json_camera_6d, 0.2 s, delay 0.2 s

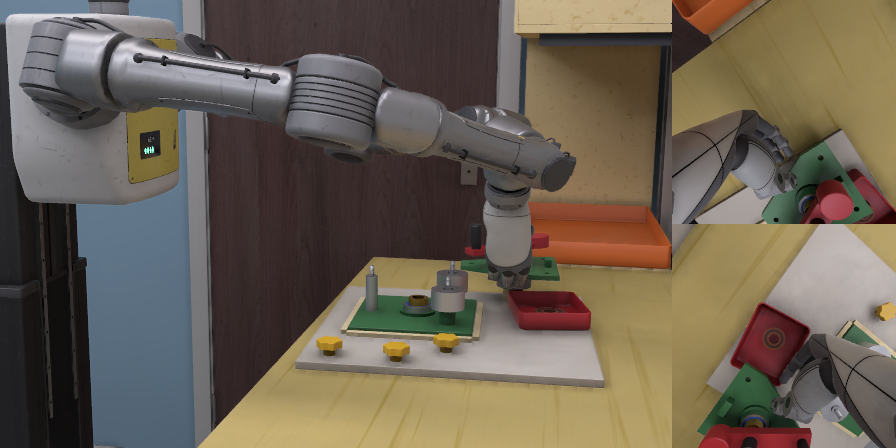R 282 69 1460, 16 38 91, -10 93 -36, 12, tips 15 31 134, 17 70 135, 7 47 81, -11 44 71. L 308 51 1609, -12 67 -73, -7 -74 -67, 24, tips 15 -30 135, 26 -70 135, 7 -71 136, -11 -44 71. Base. Camera 411, 0 -98 -18
{"right": {"position": [0.282, 0.069, 1.460], "rotation": [0.982, 0.035, -0.186, -0.102, 0.926, -0.363], "gripper": 0.012, "thumb": [0.015, 0.031, 0.134], "index": [0.017, 0.070, 0.135], "middle": [0.007, 0.047, 0.081], "ring": [-0.011, 0.044, 0.071]}, "left": {"position": [0.308, 0.051, 1.609], "rotation": [0.991, 0.025, -0.134, -0.071, -0.740, -0.668], "gripper": 0.024, "thumb": [0.015, -0.030, 0.135], "index": [0.026, -0.070, 0.135], "middle": [0.007, -0.071, 0.136], "ring": [-0.011, -0.044, 0.071]}, "base": [0.000, 0.000, 0.000]}

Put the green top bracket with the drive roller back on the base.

{"right": {"position": [0.288, 0.076, 1.489], "rotation": [0.980, 0.038, -0.197, -0.109, 0.926, -0.362], "gripper": 0.012, "thumb": [0.015, 0.030, 0.134], "index": [0.017, 0.071, 0.135], "middle": [0.007, 0.047, 0.081], "ring": [-0.011, 0.043, 0.070]}, "left": {"position": [0.306, 0.056, 1.592], "rotation": [0.991, 0.025, -0.134, -0.072, -0.740, -0.668], "gripper": 0.023, "thumb": [0.015, -0.031, 0.134], "index": [0.026, -0.070, 0.135], "middle": [0.007, -0.071, 0.136], "ring": [-0.011, -0.044, 0.071]}, "base": [0.000, 0.000, 0.000]}
